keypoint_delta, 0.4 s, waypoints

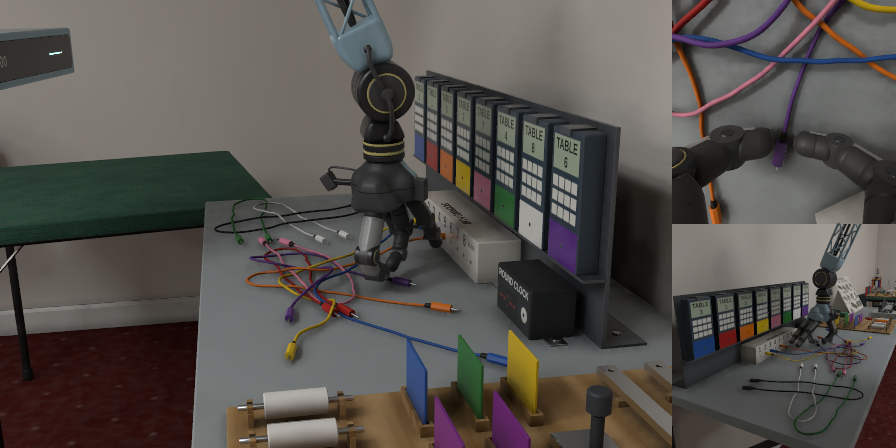R 68 393 1134, 2 100 5, 47 -5 88, 16, tips 0 -21 158, 30 124 157, 0 18 160, -30 124 157. Base. Camera 411, -1 27 96, 100 3 0

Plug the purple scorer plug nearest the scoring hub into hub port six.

R503517499507500512495501488t500507500i500500500m500493500r500500500 B500500500
